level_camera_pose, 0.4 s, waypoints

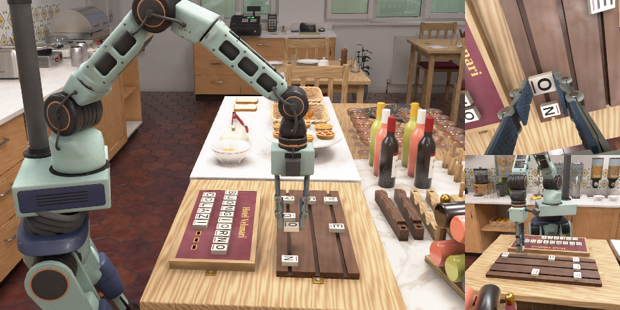R 131 552 1129, 1 100 0, 100 -1 -8, 35. Base. Camera 629, 0 33 95, 100 1 0
R533638532501600500600499492035 B500500500

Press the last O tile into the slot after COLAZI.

R498638542500600500600500492026
